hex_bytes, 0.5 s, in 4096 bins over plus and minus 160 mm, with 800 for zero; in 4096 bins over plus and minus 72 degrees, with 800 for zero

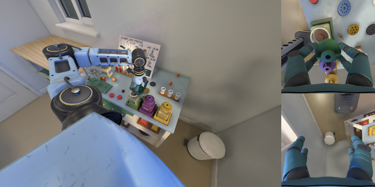R 440 221 -130, 0 100 0, -67 0 74, 112, tips 19 -66 131, 19 66 131, -19 66 131, -19 -66 131. L -9 463 398, 0 100 0, 63 0 77, 49, tips 19 33 130, 19 -33 131, -19 -33 131, -19 33 131. Base. Head 48 52. Camera 634, 0 79 62, 100 0 0

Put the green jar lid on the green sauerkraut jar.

8048027FE8008008000008008008008008008008008008008008008009316EA8A8800800800B2080080080080080080080080080080D800800800800800800800
